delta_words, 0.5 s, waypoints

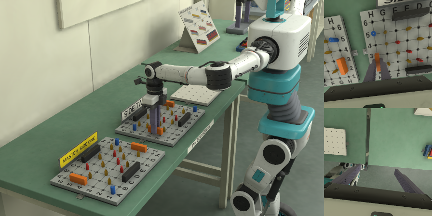R 440 578 2348, 0 100 0, 50 0 87, 128. L -32 830 1571, 0 100 0, 45 0 89, 15. Base. Camera 856, 0 42 91, 100 1 0

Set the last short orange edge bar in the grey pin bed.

R right 0 L down 9 away 1 tipaway 0 close 15 B499500500
